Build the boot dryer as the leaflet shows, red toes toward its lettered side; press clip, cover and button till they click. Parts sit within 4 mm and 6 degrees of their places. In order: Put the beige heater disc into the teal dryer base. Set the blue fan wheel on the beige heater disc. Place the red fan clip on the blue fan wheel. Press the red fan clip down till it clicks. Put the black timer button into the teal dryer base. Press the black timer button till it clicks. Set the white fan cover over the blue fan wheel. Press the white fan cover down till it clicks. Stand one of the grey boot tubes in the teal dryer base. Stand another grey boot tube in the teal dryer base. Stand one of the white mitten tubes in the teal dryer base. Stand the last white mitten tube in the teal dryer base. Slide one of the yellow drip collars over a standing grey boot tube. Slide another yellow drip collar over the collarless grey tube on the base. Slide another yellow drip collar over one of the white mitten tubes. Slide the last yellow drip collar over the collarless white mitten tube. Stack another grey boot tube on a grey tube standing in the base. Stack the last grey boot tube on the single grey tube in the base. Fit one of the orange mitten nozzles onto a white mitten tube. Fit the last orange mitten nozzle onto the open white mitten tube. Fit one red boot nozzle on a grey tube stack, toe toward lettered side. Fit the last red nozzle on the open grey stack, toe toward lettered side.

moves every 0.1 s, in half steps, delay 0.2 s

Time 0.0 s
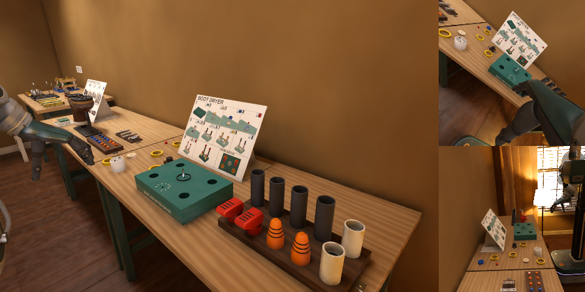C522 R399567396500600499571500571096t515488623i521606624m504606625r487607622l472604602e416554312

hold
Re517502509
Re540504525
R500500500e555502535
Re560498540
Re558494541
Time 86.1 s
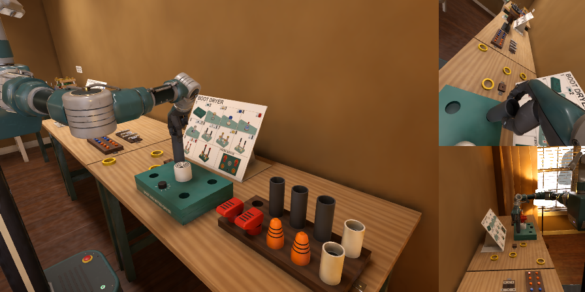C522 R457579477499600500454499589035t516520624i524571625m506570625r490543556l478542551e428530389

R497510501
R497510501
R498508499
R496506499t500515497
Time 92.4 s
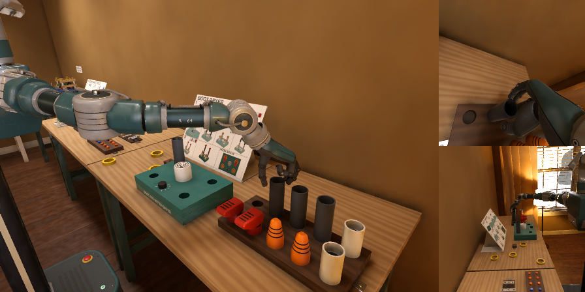C522 R536589407500600500598500521049t515513625i524577625m506577625r490540566l478539560e430533393

Rt500504500i500495500m500495500
Rt500505500i500495500m500495500
Rt500501500i500499500m500498500
R495494503t500508499i500497499m500497499r500500499l500501499
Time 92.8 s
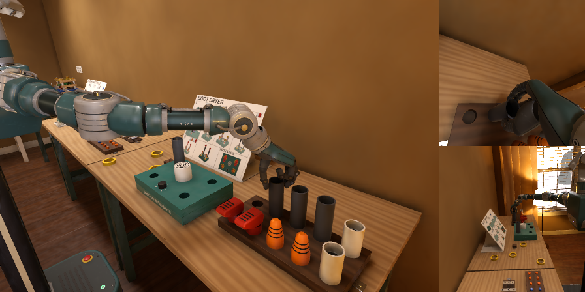C522 R536591407500600500598500521039t515518625i524571626m506571625r490540566l478539560e430533394

R495480503t501516496i499493498m500494497r500500497l501500497
R494460500500498500500t502522495i499490498m500491497l501501497
R488442505500494500500i499490498m500491497r500500497
R480436510500486500500i499489498m500489497r500500497l501500498
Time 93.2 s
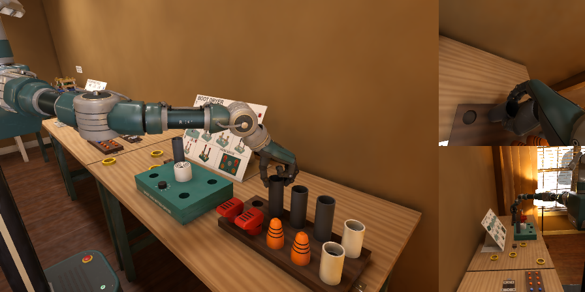C522 R536589407500600500598500521036t515520624i524570625m506570625r490540564l479539558e430533393

R470448520500474500500r500500497l500500498
R462466528500466500500i498489497r500500497l500500498
R457480530500464500500
R457486528502464501500t502521495r500501497l500501498
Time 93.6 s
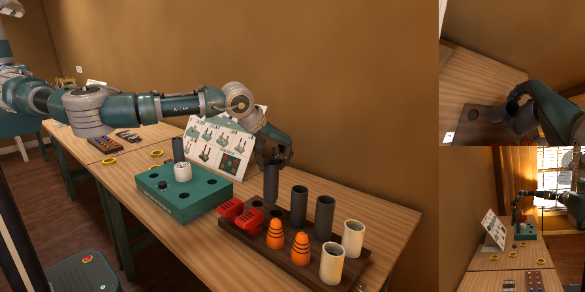C522 R532578410500600499594500535035t515520624i524569626m507570625r490540561l479540555e428530389

R457490528502462501500
R457492530502462501500
R457492530500464500500r500501499l500501498
R457492528500464500500
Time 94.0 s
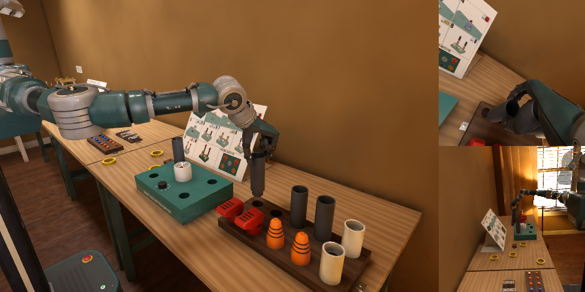C522 R523575416500600500580500559035t515520624i524569625m507569625r490541558l479541553e425528384

R459492529500462500500
R459492529502462501500r499501499
R459492529502464501500
R457492528500464500500
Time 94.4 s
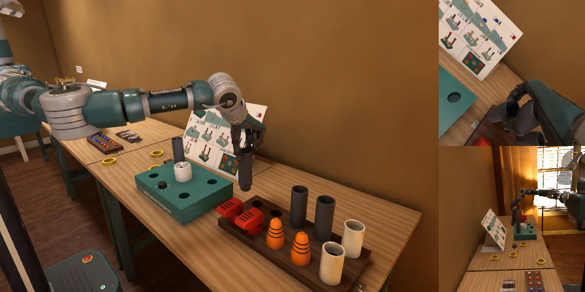C522 R514574423500600499561500579035t515520624i524569625m507569625r490542557l478541551e423528382

R457492528500462500500
R457492528500462500500
R459494529500464500500
R459494529500464500500
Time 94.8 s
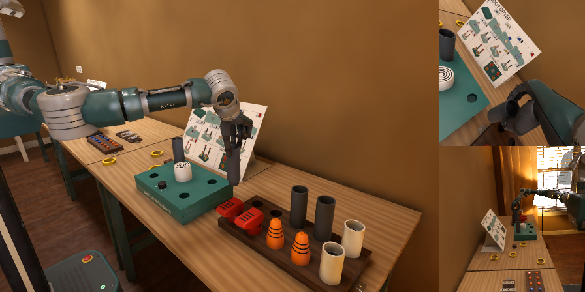C522 R506573429500600500537500593035t515520624i524569625m507569625r490542556l478542551e422527381

R457494530499462502500
R457496528499462502500
R460498527502466501500
R462500526500468500500e508498507
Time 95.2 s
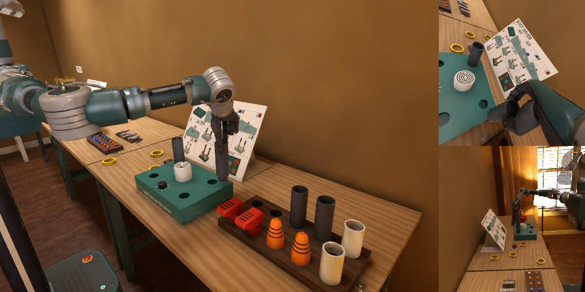C522 R496572436500600500506500600035t515520624i524569625m507569625r490542556l478542551e423528382

R468502521500472500500e510496507
R473504519500476500500
R479510514500482500500
R484514510500488500500
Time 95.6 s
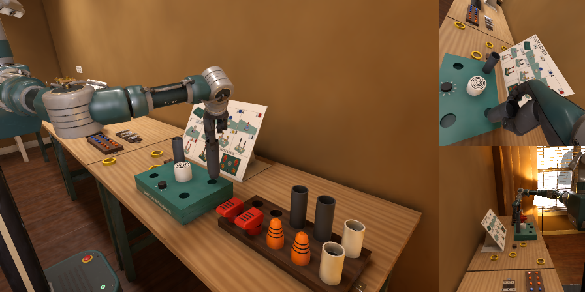C522 R490573441500600500484500599035t515520624i524569625m507569625r490542556l478542551e424527383

hold
hold
R497498501
hold
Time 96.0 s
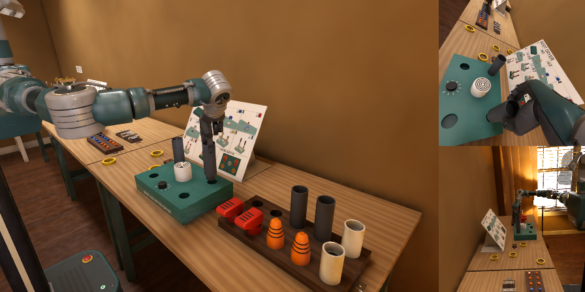C522 R488575442500600500479500598035t515520624i524569625m507569625r490542556l478542551e424528383

hold
hold
R498498499
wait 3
R497500501
R499502504498500499500
R499506504
R497508503498500499500
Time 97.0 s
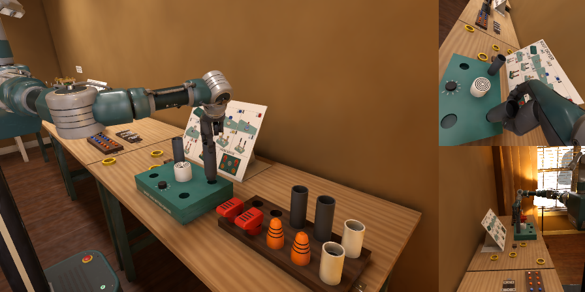C522 R489575442500600500479500598035t515520624i524569625m507569625r490542556l478542551e424528383

R498508499
R496508499
R496508499
R496508501
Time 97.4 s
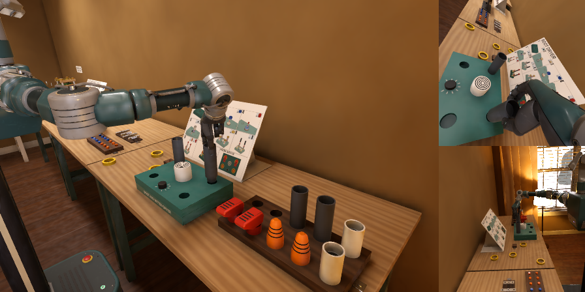C522 R489577442500600499479501598035t515520624i524569625m507569625r490542556l478542551e425528384

R497508501
R497508501
R498508499
R496508499
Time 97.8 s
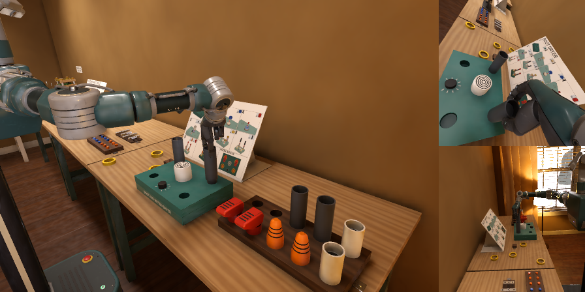C522 R489580442500600499479501598035t515520624i524569625m507569625r490542556l478542551e425529384

R496508501
R496508501
R497506501
hold
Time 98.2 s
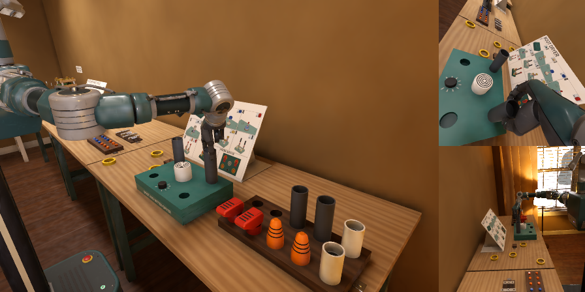C522 R489582442500600499479501598035t515520624i524569625m507569625r490542556l478542551e424529384

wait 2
R496498499t501511498i500495499m499495498
R496500499t499500500i500499500m500499500
R497500501t500499500i500501500m500501500
R497496501t500499500i500502500m501502500
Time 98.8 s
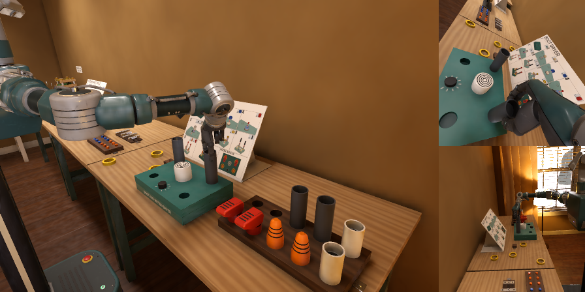C522 R489583442500600499479501598036t515519624i524570625m506570625r490542556l478542551e424529384

R497486501t500499500i500502500m500502500
R496472499t500498500i500503500m500503500
R496458499t500493500i500509500m500509500r500500503l500499503
R496448501t500495500r500499504
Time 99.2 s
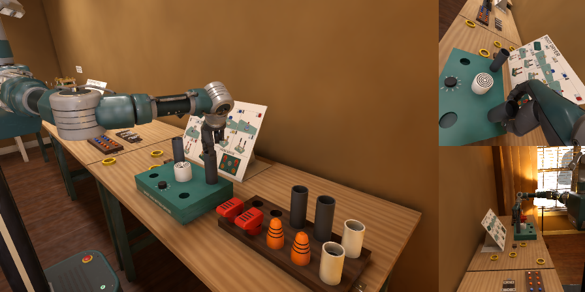C522 R489581442500600499479501598040t515517624i524572626m507572626r490542556l478542551e424529384

R497452501t500498500r501497504l501498506
R497462501r500499505
R497478501r500500504l500500503
Rr500501503l500500502
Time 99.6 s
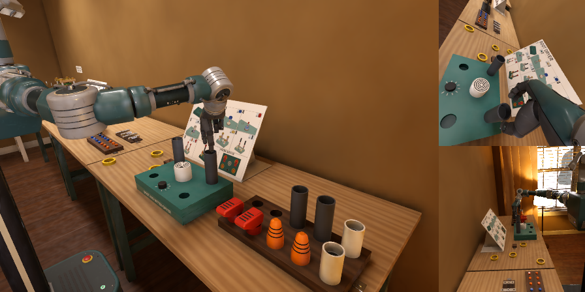C522 R489571442500600499479501598054t515512624i524580626m507581626r490540561l478540556e425528384

Rr500500502l500500502
Rr500500502
B500499500
B500496500
B500489500
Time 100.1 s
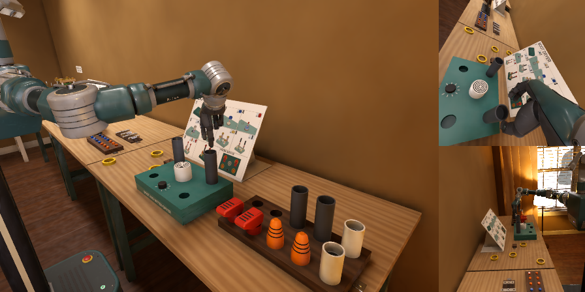C522 R489570442500600499479501598053t515512624i524580626m507581626r490540565l478539559e425528384

B500481500
B500473500
B500467500
B500463499
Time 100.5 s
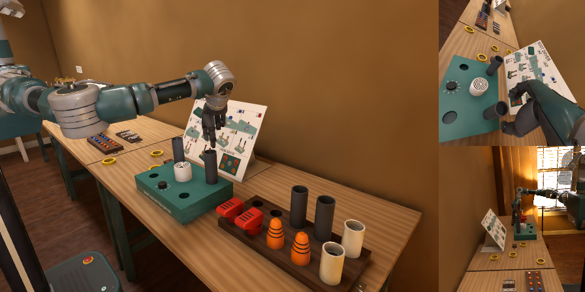C522 R492570438500600499479502598053t515512624i524581626m507581626r490540566l478539559e430528379

B500460499
B500457499
B499456500
B499457500
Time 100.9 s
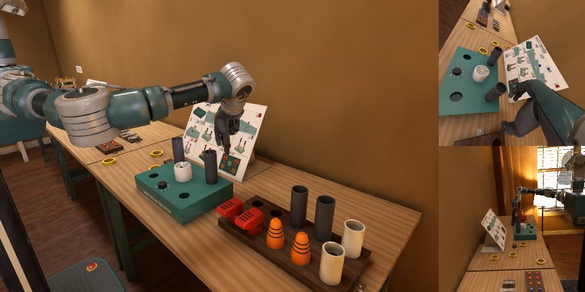C522 R504570426500600499479501598053t515512624i524581626m507581626r490540566l478539559e441528366

B500459500
B500462499
B500467500
R496498501 B500473500
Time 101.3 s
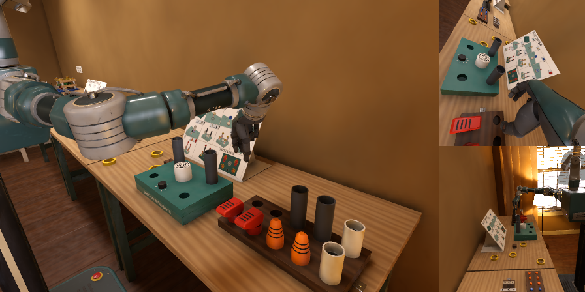C522 R514570413500600499479501598053t515512624i524581626m507581626r490540566l478539559e450528355

B500480500
B500487500
hold
hold
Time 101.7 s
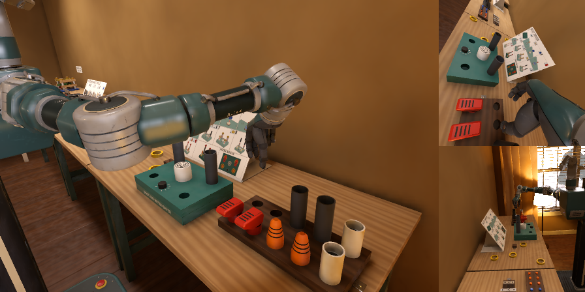C522 R523570404500600499479501598053t515512624i524581626m507581626r490540566l478539559e459528346

hold
hold
hold
hold
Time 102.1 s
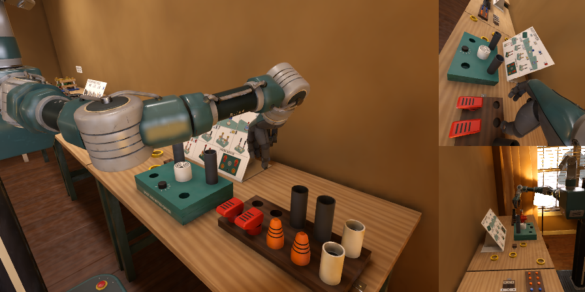C522 R523570403501600499479502598053t515512624i524581626m507581626r490540566l478539559e459528345

hold
hold
R500486494500504500500t500498500i500502500m500502500
R505476483500510500500t500495500i500505500m500505500
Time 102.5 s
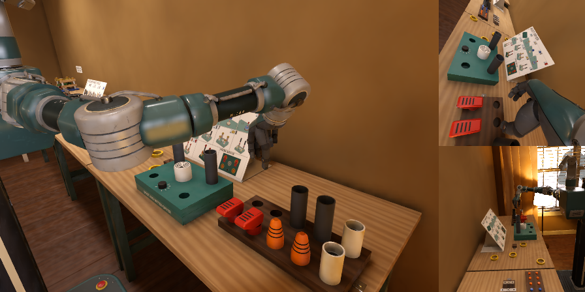C522 R524570403500600499479501598053t515512624i524581626m507581626r490540566l478539559e459528345

R515480467500518500500t500496500
R522494457501524498500
R527508448501530498500
R529516442500534500500
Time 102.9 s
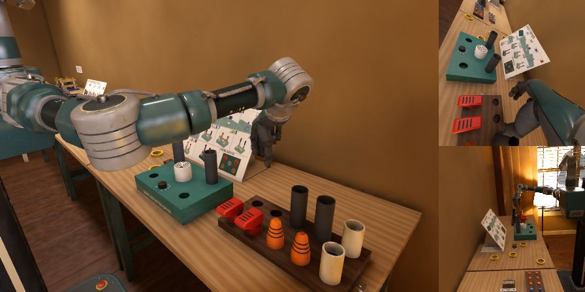C522 R526567399500600499487501599061t515509624i524585626m507585626r490540566l478539559e459527344

R530520440500536500500
R532522439501536498500
R532524439501536498500
R531524441500536500500
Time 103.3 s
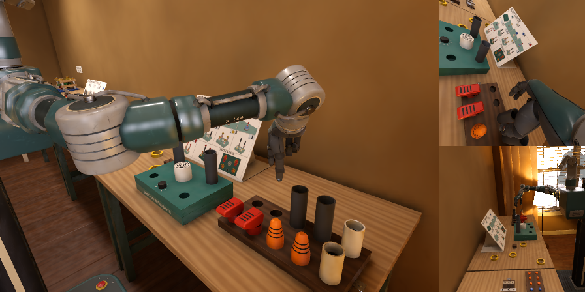C522 R533571385500600499515501599062t515508624i524585626m507586626r490540566l478539559e455526339

R530524440500534500500
R530522440501534498500
R530522438501536498500
R531522441500536500500
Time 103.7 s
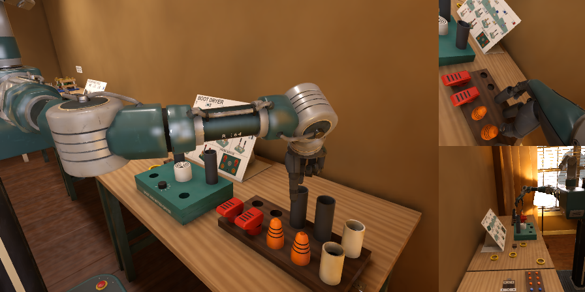C522 R540575374500600500537501593062t515508624i524585626m507586626r490540566l478539559e454526338

R530524445500534500500
R527526448498530499500
R521526452498526499500
R518526462501522498500
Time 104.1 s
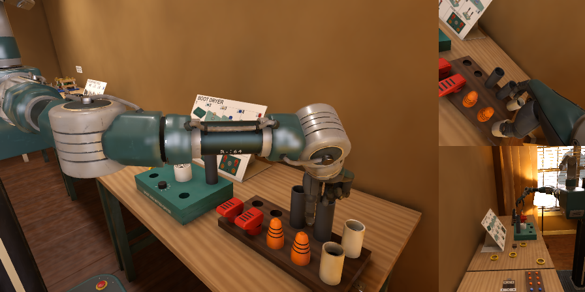C522 R548581361499600500560500580062t515508624i524585626m507586626r490540566l478539559e454527339

R512526476501516498500
R505524485498510499500
R500512494
hold
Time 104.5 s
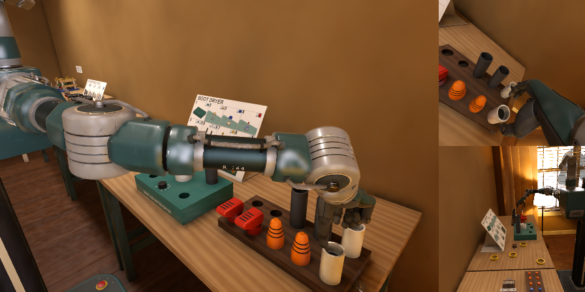C522 R553588352500600500573500568062t515508624i524585626m507586626r490540566l478539559e456529341

hold
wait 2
R495498503
R493496502
R493496502
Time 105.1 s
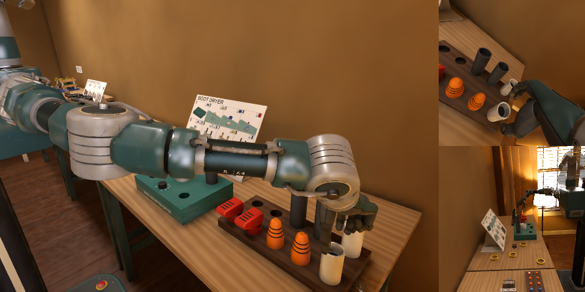C522 R553589351500600500574500568062t515508624i524585626m507586626r490540566l478539559e456529341

hold
hold
hold
R497512501t500505500i500495500m500495500
R499526502
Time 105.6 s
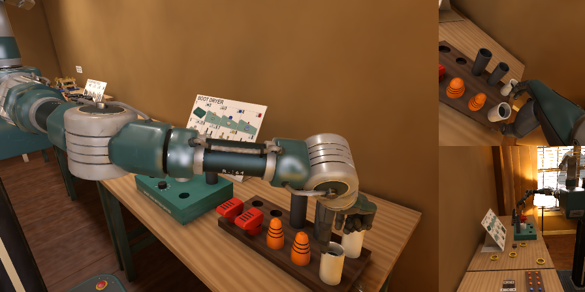C522 R553589351500600500574500568062t515508624i524585626m507586626r490540566l478539559e456529341

R499536502t500505500i500495500m500495500
R497540501t500504500i500495500m500494500
R496534501t500504500i500495500m500494500
R496524501t500504500i500495500m500494500
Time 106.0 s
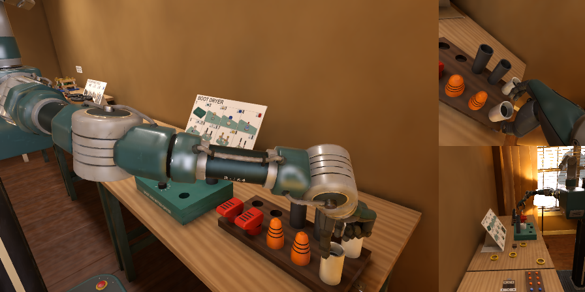C522 R553595351500600500574500568052t515513624i524580626m507580626r490540566l478539559e458532343

R496510501t500504500i500494500m500494500
Rt500504500i500494500m500494500
Rt500504500i500494500m500494500
Rt500501500i500499500m500499500
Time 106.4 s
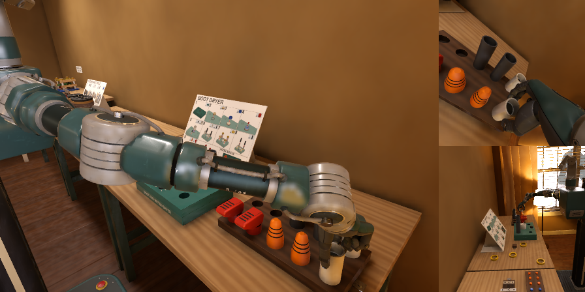C522 R553600351500600500574500568041t515518624i524574626m507573626r490540566l478539559e458533344

Rt501508499i499497499m499496498r500500499l501500499
R494496500t501516497i499493498m499493497r500500497l501500497
R494480500t502522495i499490497m499490496
R496458501m500491497r500500497l501500497
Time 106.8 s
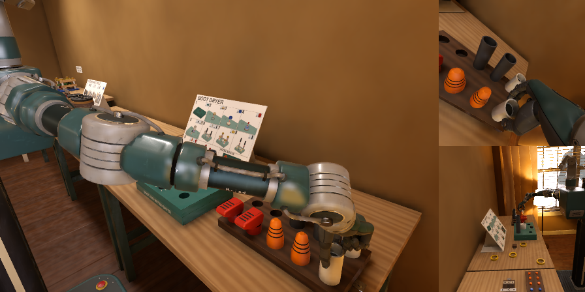C522 R553600351500600500574500568037t515518625i524571626m506570626r490540566l478539559e458533344

R496434501t501521495i499489498m500490497r500500497
R494416505l500500498
R490402505i498489498r500500497l500500498
R480398510500496500500
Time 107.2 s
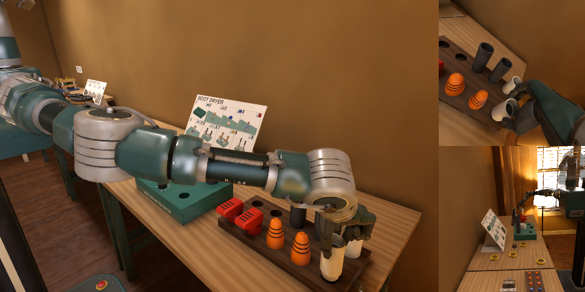C522 R553592351500600500574500568035t515520624i524570625m506570625r490540562l479539556e457530342

R455412523500490500500r500501497l500501498
R431434539500482500500
R413462548503478499500e443476448
R405486554502476501500r499501499l500501499e439482453
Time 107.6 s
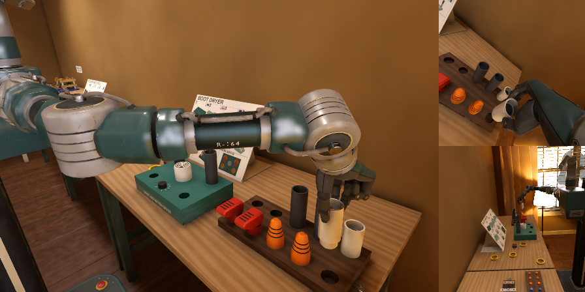C522 R547571355500600499570501571035t515520624i524570626m506570625r490541558l479540553e448523333

R403502555502476501500e443482461
R402508557502474501500e448486467
R402510557501474503500r500501499l500501499e454490473
R401508559501474503500
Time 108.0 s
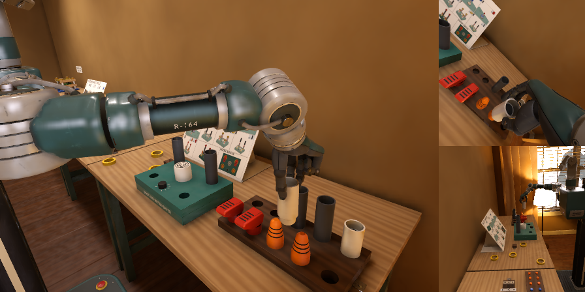C522 R530567365501600500559500581035t515520624i524570626m506570625r490542557l478541552e438519325

R403510559500474500500
R405510560500474500500
R407510563502474501500
R410510566501474503500
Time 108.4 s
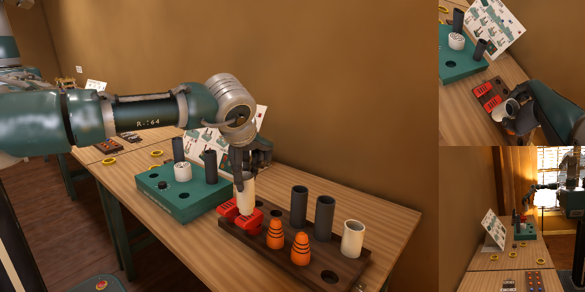C522 R507570378501600499540500592035t515520624i524570626m506570625r490542556l478542551e426516319

R413508569501474503500
R416508572502474501500
R418510574500474500500
R421510578500474500500
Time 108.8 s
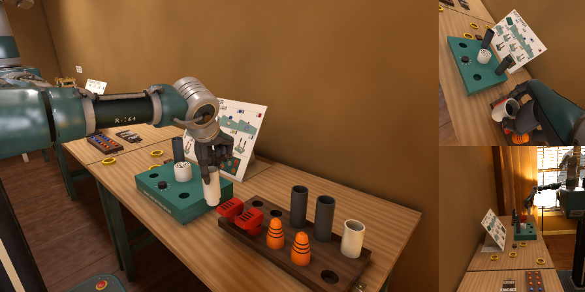C522 R487572393500600500521500598035t515520624i524570626m506570625r490542556l478542551e422514317

R424508581501474503500
R428508582499474502500
R429508584500474500500
R430508587502474501500
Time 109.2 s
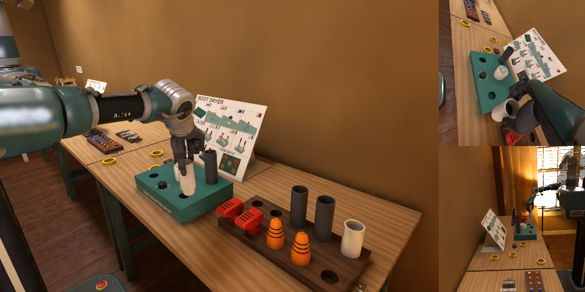C522 R473574407500600500504500600035t515520624i524570626m506570625r490542556l478542551e426514319

R434508588502474501500
R436508589500476500500t500521495r500501500
R435508591500476500500
R435508591500474500500
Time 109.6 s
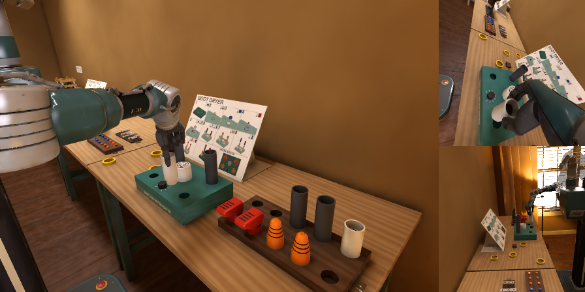C522 R458576425500600500485500599035t515520624i524570626m506570625r490542556l478542551e439518326

R437510585500474500500
R441512580502476501500
R449514568502482501500e552532573
R458516554500486500500
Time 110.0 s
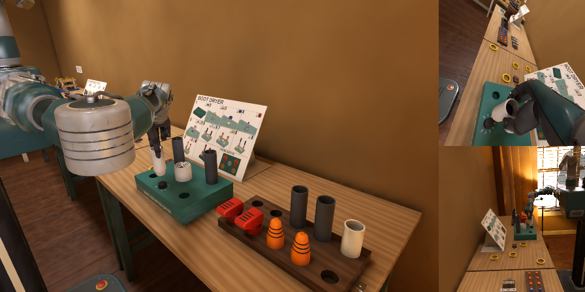C522 R443578447500600500464500593035t514520624i524570626m506570625r490543556l478542551e461531347

R472518535501490498500
R483522520501494498500
R491514508
R495504503502498501500
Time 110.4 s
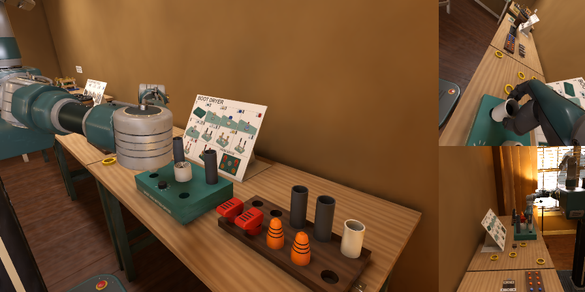C522 R436582457500600500455500589035t514520624i524570626m506570625r490543556l478542551e467535358

hold
R498498499500500500500
R499498502
R501502503497500501500
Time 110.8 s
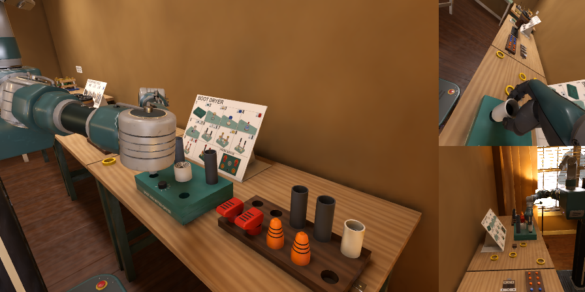C522 R435584458500600501454500589035t514520624i524570626m506570625r490543556l478542551e467536358

R504506501494500505500
R500508500
R497508501
R497508501t503521495m500490497
